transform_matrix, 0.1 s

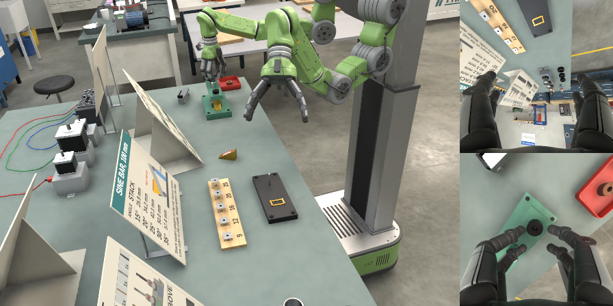R 535 -316 130, 0 0 -100, -83 -56 0, 36, tips 18 -26 146, 18 26 147, -18 26 146, -18 -25 146. L 535 435 285, 30 57 -77, -88 47 0, 126, tips 18 74 147, 18 -74 147, -18 -74 147, -18 74 147. Base. Camera 851 1256 737, -18 -82 -54, -96 27 -8
right matrix: 0.558 -0.830 -0.001 0.535 -0.830 -0.558 -0.002 -0.316 0.001 0.002 -1.000 0.130; gripper: 0.036; thumb: 0.018 -0.026 0.146; index: 0.018 0.026 0.147; middle: -0.018 0.026 0.146; ring: -0.018 -0.025 0.146
left matrix: -0.360 -0.882 0.304 0.535 -0.676 0.471 0.566 0.435 -0.643 -0.002 -0.766 0.285; gripper: 0.126; thumb: 0.018 0.074 0.147; index: 0.018 -0.074 0.147; middle: -0.018 -0.074 0.147; ring: -0.018 0.074 0.147
base: 0.000 0.000 0.000

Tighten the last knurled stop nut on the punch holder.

right matrix: 0.886 -0.463 0.001 0.530 -0.463 -0.886 -0.001 -0.323 0.001 0.000 -1.000 0.128; gripper: 0.035; thumb: 0.018 -0.025 0.146; index: 0.018 0.025 0.147
